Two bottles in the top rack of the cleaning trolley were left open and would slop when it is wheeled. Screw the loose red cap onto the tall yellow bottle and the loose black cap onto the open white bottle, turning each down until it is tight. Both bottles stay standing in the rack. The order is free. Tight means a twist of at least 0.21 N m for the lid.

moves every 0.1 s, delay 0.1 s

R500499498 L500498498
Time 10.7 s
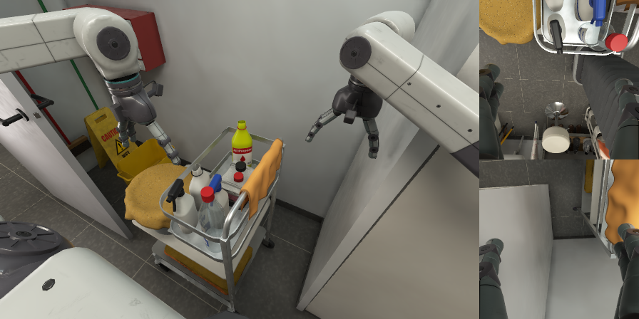C544 R560587354500600500413500548126t500425646i512574647m488574647e602560273 L446583347500600500587500451126t500575645i512426647m488426647e369526293

Le499509504
Le497522509
Le496529511
Le497528511
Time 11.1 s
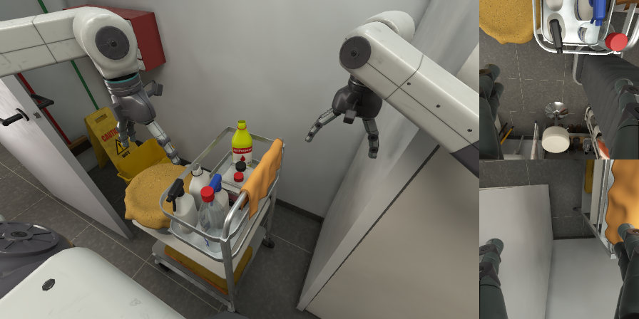C544 R560587354500600500413500549126t500425646i512574647m488574647e602560273 L446583347500600500587500451126t500575645i512426647m488426647e368529294

Le499523510
R501498498 Le500520509
L501499498e500519508
Le500518507
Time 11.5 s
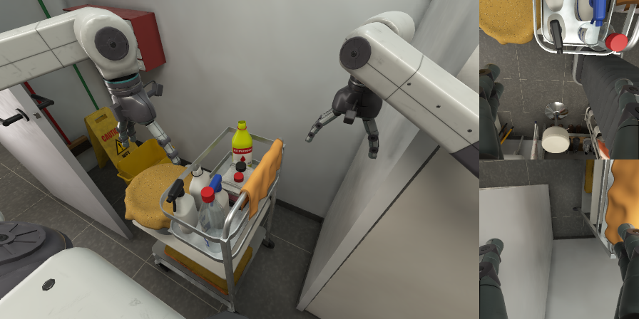C544 R560587354500600500413500549126t500425646i512574647m488574647e602560273 L446583347500600500587500451126t500575645i512426647m488426647e368539297

Le501513506
Le500513505
hold
Le501510505
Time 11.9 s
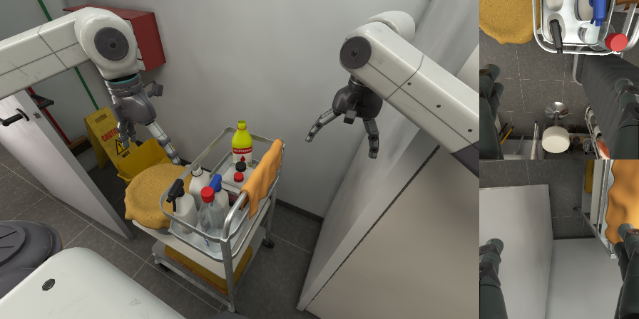C544 R560587354500600500413500549126t500425646i512574647m488574647e602560273 L446583347500600500587500451126t500575645i512426647m488426647e368544299

hold
Le501509505
hold
Le501508504
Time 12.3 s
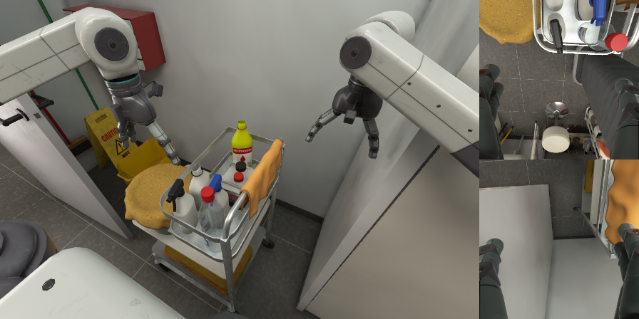C544 R560587354500600500413500549126t500425646i512574647m488574647e602560273 L446583347500600500587500451126t500575645i512426647m488426647e368548301

hold
Re497501502 Le502508504
hold
Re498500500 Le502507503
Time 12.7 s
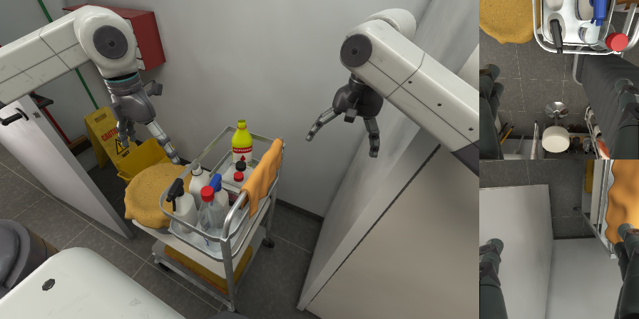C544 R560586354500600500413500549126t500425646i512574647m488574647e602560273 L446583347500600500587500451126t500575645i512426647m488426647e368550301

hold
Le502506503
Re499497501
Re499496501 Le502507503
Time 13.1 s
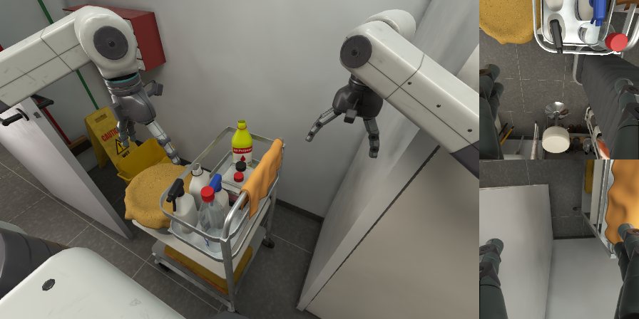C544 R560586354500600500413500549126t500425646i512574647m488574647e602560273 L446583347500600500587500451126t500575645i512426647m488426647e369552302

hold
hold
hold
hold
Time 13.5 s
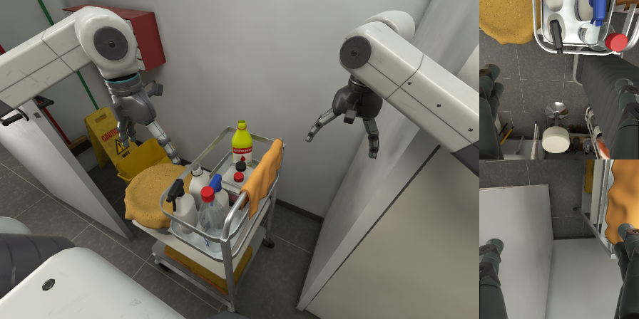C544 R560587354500600500413500549126t500425646i512574647m488574647e602559273 L446583347500600500587500451126t500575645i512426647m488426647e369554303

R499500497 L506503505500490500500t500494500i500506500m500506500
R496501495e502497498 L512508512500478500500t500489500i500511500m500511500
R492503492e504492498 L520514521500463500500t500488500i500512500m500512500
R490503490e506488497 L524517527500454500500t500490500i500511500m500511500
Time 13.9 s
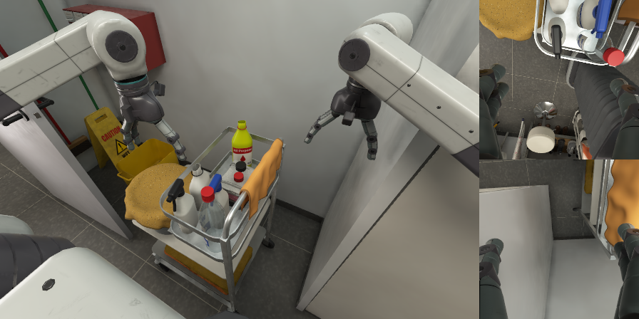C544 R559588354500600500413500549126t500425646i512574647m488574647e603559273 L449586351500600500595500470116t500567646i512434647m488434647e370553305

R487505487e507488496 L527519530501448501500t500493500i500511500m500511500
R486505486e506489496 L528519531501447501500t500494500i500511500m500511500e523485528
R486505486e505487497 L528519531501447500500t500495500i500511500m500511500e524484528
R487504487e504486497 L527518530501447500500t500494500i500511500m500511500
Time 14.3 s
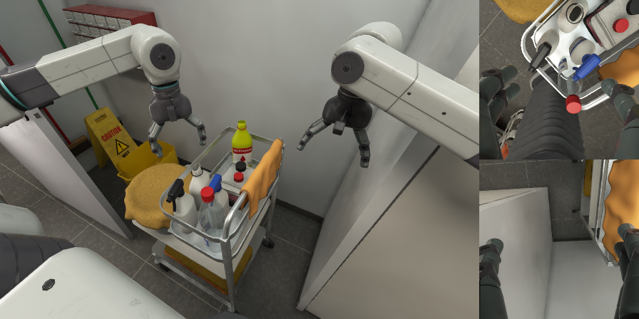C544 R554590349500600500413500549126t500425646i512574647m488574647e606555270 L460594363499600499591501540093t500558646i512447647m488447647e378548316

R490503490e503488497 L526520529501447500500t500493500i500511500m500511500
R494501493e501491499 L527519530501448500500t500492500i500504500m500504500
L527520530501448500500t500491500i500505500m500505500
L527519530501448500500t500491500
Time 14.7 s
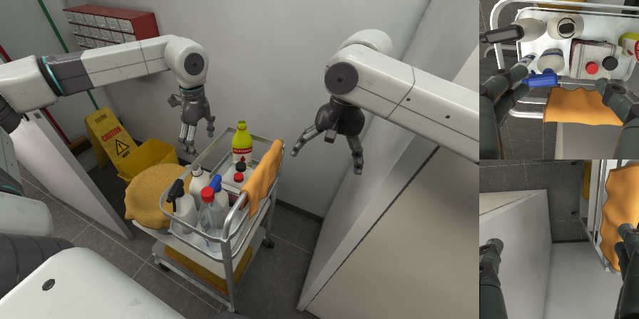C544 R550592346500600500413500549126t500425646i512574647m488574647e607549269 L471603377499600499539501592075t500550646i512457647m488457647e389542327

L527518530501448499500t500502500i500501500m500501500
L527519531501447499500t500494499i500508499m500508499
L526519530501448500500t500499500i500502500m500502500e537499520
L527521530501447500500t500497500i500501500m500501500e541500520
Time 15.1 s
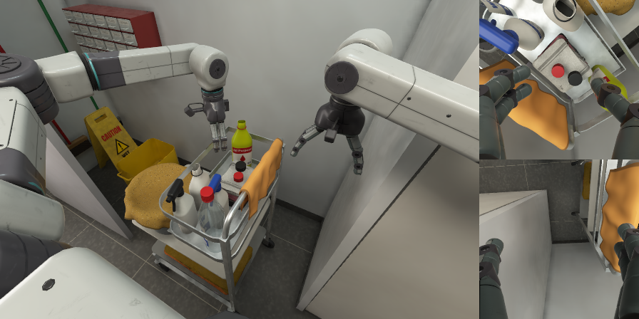C544 R550592346500600500413500549126t500425646i512574647m488574647e607549269 L482611390500600499467501594065t500544646i512462646m488462646e402542336

L527526529501448500500t500496500i500501500m500501500
L525533528501450500500t500497500i500499500m500499500
L520541523501460500500i500499500m500499500
R500499498 L514544515501472500500
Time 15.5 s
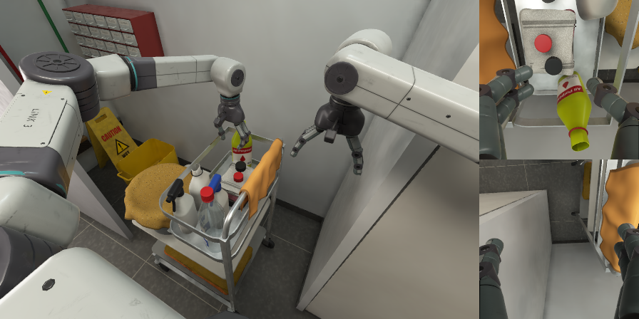C544 R550592346500600500413500549126t500425646i512574647m488574647e607549269 L492624402500600499413500550061t500541646i512462647m488462647e419544344

L507537507501485500500
L502524501501494500500
L500510498
hold
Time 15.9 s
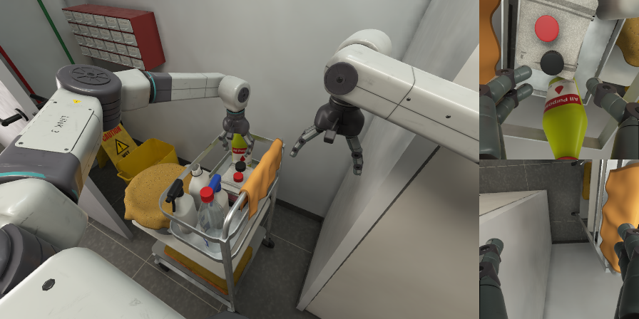C544 R549592345500600500413500549126t500425646i512574647m488574647e607549269 L495638405500600499405500531062t500540646i512461647m488461647e427550346

L500498498
hold
hold
hold
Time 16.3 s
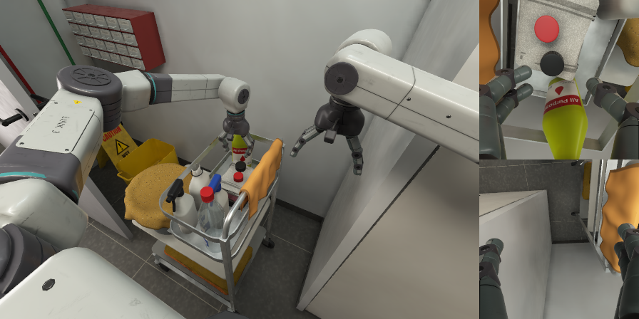C544 R550592345500600500413500549126t500425646i512574647m488574647e607549269 L495638405500600500405500532062t500540646i512461647m488461647e427551346

R500498498 L500498498
R501497497 L500497497
hold
hold
R500499498 L501498498
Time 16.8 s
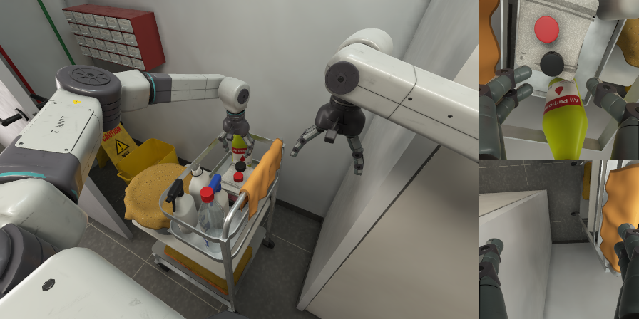C544 R550591345500600500413500549126t500425646i512574647m488574647e607549269 L495638405500600500405500532062t500540646i512461647m488461647e427551346

hold
L502503498
L503512499t500492498i500506499m500506499
L505522500t500498500i500502500m500502500
L506530500501501499500t500494499i500505499m500505499
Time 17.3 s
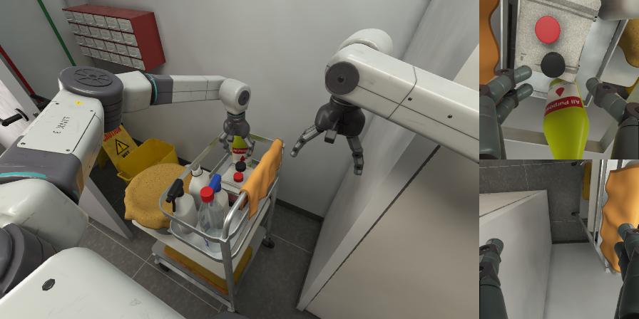C544 R550592345500600500413500549126t500425646i512574647m488574647e607549269 L496640405500600499405500532060t500539646i512462647m488462647e428552346

L505533499t500500501i500500501m500500501
L503530499501500500500
L502523499
L501515499
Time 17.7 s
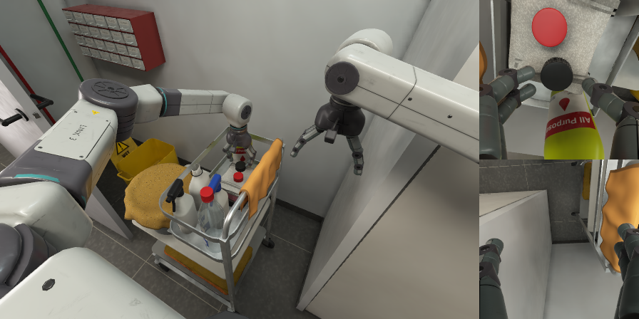C544 R550592345500600500413500549126t500425646i512574647m488574647e607549269 L497653405500600500405500532054t500536646i512465647m488465647e432558347

L500508499
hold
hold
Lt500497500i500503500m500503500
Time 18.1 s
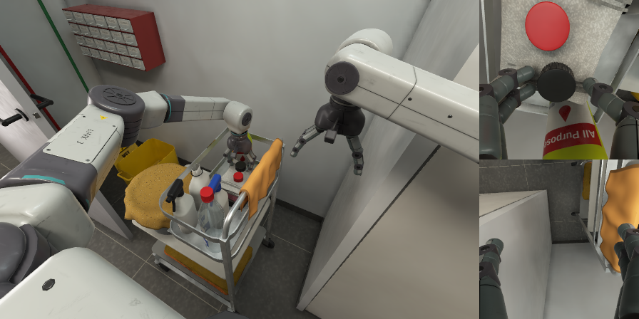C544 R550592345500600500413500549126t500425646i512574647m488574647e607549269 L498658406500600500405500532055t500536646i512464647m488464647e434561347

L500498498t500492500i500508500m500508500
Lt500488500i500513500m500513500
Lt500488499i500513499m500513499
Lt500492498i500506498m500506498
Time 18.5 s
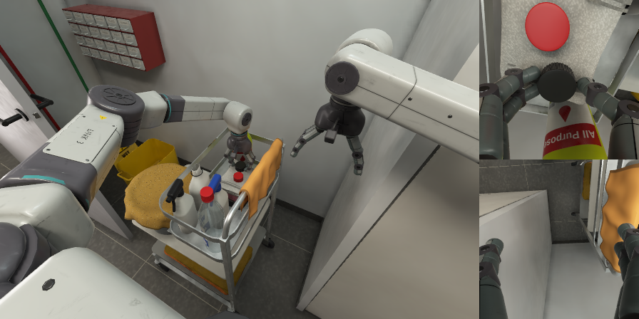C544 R550592345500600500413500549126t500425646i512574647m488574647e607549269 L497658405500600500405500532038t500528646i512473647m488473647e433561347

Lt500481493i500513495m500513495
Lt500470487i500522492m500522492
Lt500468485i500525491m500525491
Lt500468485i500525491m500526491
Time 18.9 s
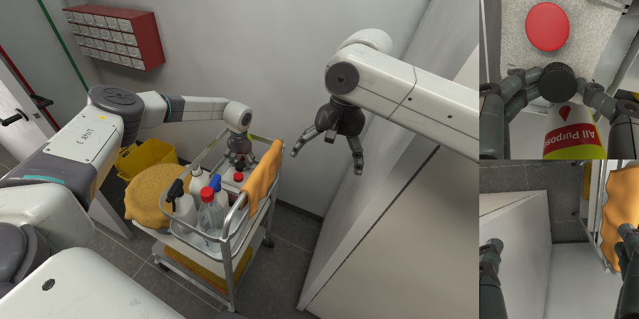C544 R550592345500600500413500549126t500425646i512574647m488574647e607549269 L497658405500600500405500532034t500525645i512475646m488474646e433561347

hold
hold
L500487498
L500475498
L501459499500499500500e496480501
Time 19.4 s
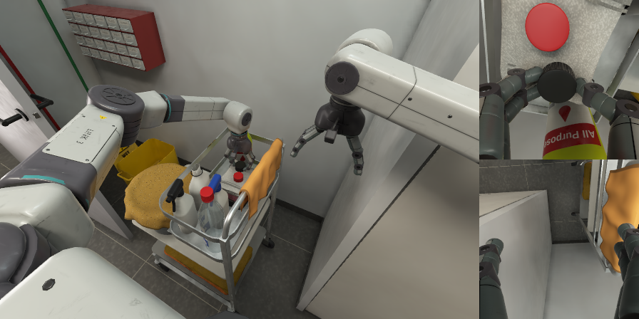C544 R550592345500600500413500549126t500425646i512574647m488574647e607549269 L497655405500600500405500532033t500525645i512474646m488474646e432559347

L501452498500497500500
L499446498500492500500
L494448495500488500500
L482456488499485500500
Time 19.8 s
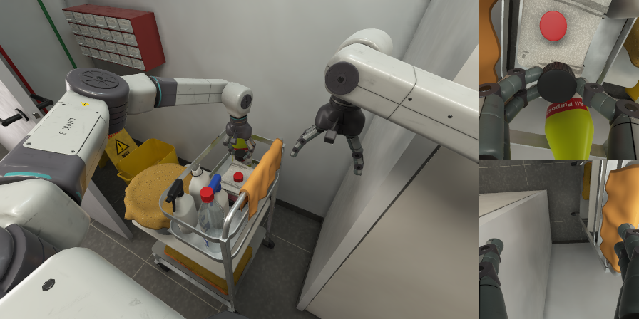C544 R550592345500600500413500549126t500425646i512574647m488574647e607549269 L497639405501600501404500527033t500525645i512474646m488474646e428551346

L469469480499484501500
L458482475499484501500
L456491473500486500500
L455496472500487500500
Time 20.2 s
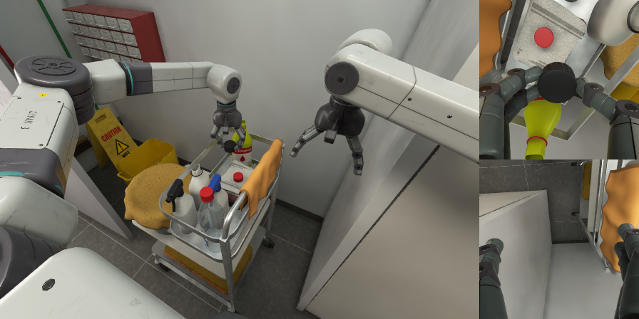C544 R549592345500600500413500549126t500425646i512574647m488574647e607549269 L486626399500600500400500506033t500524645i512474646m488474646e414545342

Re499500500 L456498472499487500500e458500477
L458503473499488501500
L461507475499488501500
L470510481499491501500
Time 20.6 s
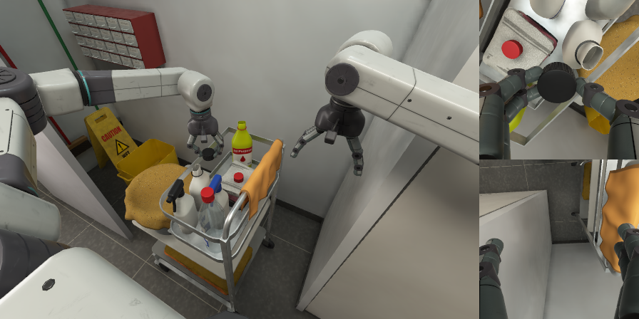C544 R550592345500600500413500549126t500425646i512574647m488574647e608550269 L468626389501600501401501488033t500524645i512474646m488474646e395546332

L482508489500494500500
L492504494500497500500
hold
hold
